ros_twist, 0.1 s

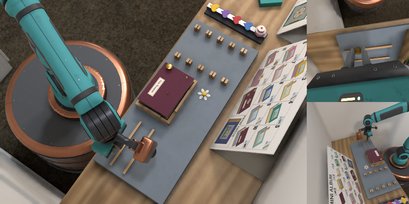R 362 -313 73, 0 0 -100, 32 95 0, 20. Base. Camera 584 -568 1140, -11 36 -93, 98 17 -5

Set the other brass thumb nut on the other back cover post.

twist: {linear: {x: 0.124, y: 0.170, z: 0.044}, angular: {x: 0.00, y: -0.03, z: 0.67}}
gripper: {position: 0.000}
cmd_vel: {linear: {x: 0.000, y: 0.000}, angular: {z: 0.00}}
